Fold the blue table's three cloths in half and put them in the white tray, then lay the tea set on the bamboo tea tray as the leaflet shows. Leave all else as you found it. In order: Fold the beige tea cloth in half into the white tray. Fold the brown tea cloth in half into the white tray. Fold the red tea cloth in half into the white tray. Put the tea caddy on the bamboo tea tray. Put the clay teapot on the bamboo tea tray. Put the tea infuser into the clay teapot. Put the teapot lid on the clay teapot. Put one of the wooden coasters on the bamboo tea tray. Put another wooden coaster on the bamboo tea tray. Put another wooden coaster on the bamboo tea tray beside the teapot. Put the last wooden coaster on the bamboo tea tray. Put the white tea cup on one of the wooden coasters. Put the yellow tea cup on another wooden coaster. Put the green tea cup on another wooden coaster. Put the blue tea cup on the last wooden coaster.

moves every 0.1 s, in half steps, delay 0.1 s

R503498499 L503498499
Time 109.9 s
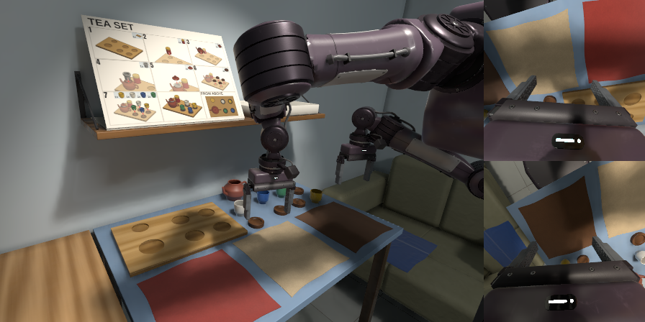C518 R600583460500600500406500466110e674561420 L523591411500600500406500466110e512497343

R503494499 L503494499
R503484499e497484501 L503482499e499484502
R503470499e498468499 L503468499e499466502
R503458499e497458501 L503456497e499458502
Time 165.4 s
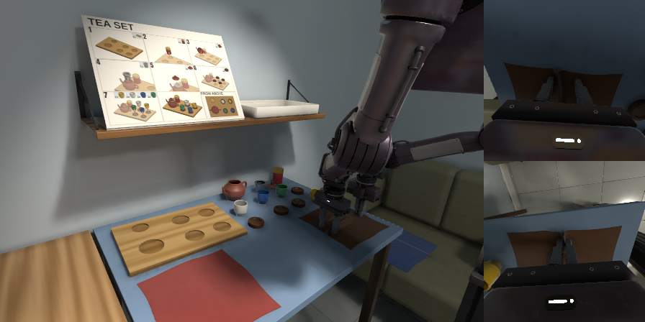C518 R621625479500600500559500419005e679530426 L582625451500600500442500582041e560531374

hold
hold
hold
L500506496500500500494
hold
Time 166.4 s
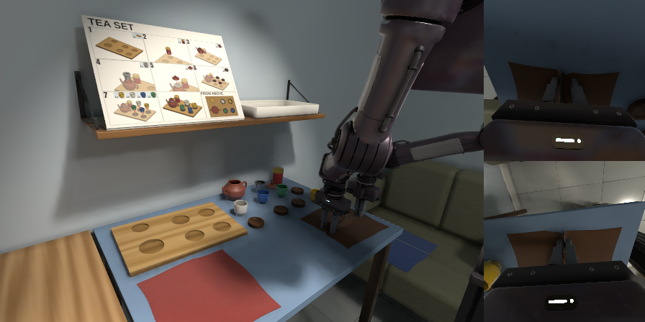C518 R621625479500600500559500419005e679530426 L582625452500600500442500582026e560531374

hold
L498506495500500500494
hold
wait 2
L498506495500500500494
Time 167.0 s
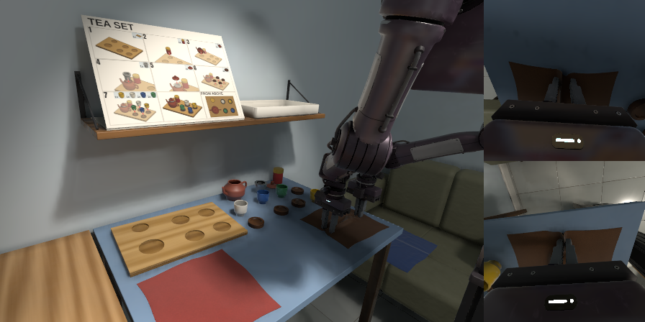C518 R621625479500600500559501419005e679530426 L582625452500600501442500582022e560531374

hold
hold
hold
L498506495500500500494
hold
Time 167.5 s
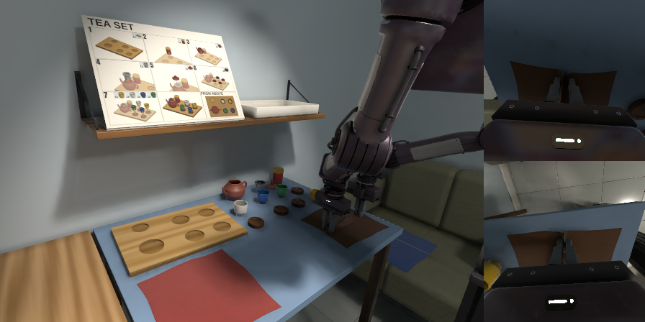C518 R621625479500600500559501419005e679530426 L582625452500600501442500582017e560531374

hold
hold
L498506495498500499495
hold
L498506495500500500503
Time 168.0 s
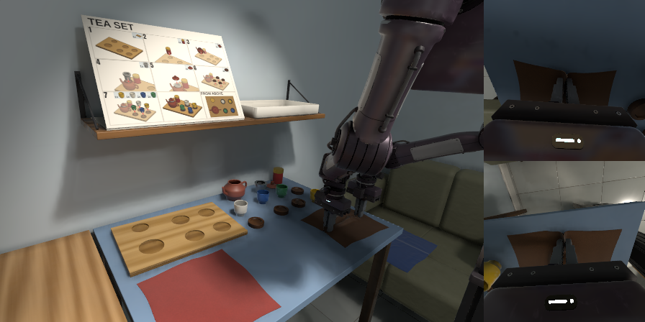C518 R621625479500600500559501419005e679530426 L582625452500600500442500582005e560531374

hold
L498506495500500500495
hold
hold
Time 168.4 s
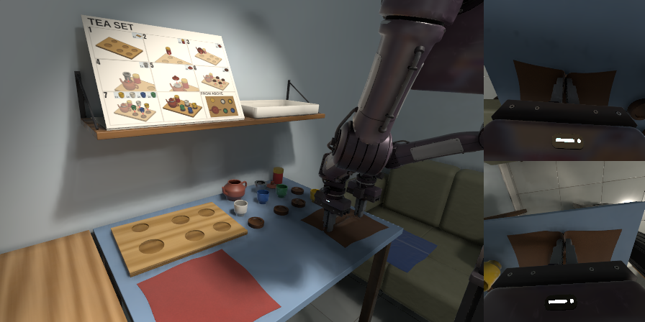C518 R621625479500600500559501419005e679530426 L582625452500600501442500582006e560531374

hold
hold
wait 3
R500490500 L499494493
R500476500 L499480493499498502500
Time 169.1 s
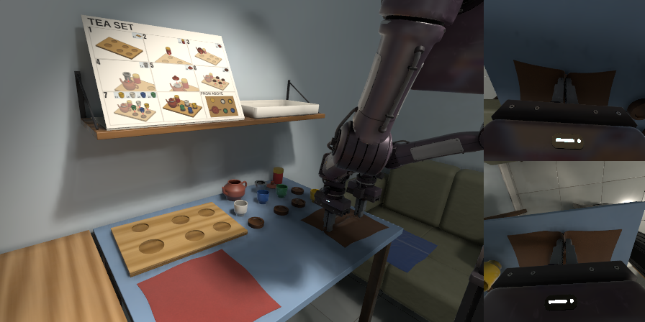C518 R621625479500600500559500419005e679530426 L582625452500600501442500582003e560531374

R498460499500498500500 L500460496499494502500
R496448498500496500495 L501448494500494500500
R496444498 L501444494500496500500
R497444503502498501500 L498444495501498503500
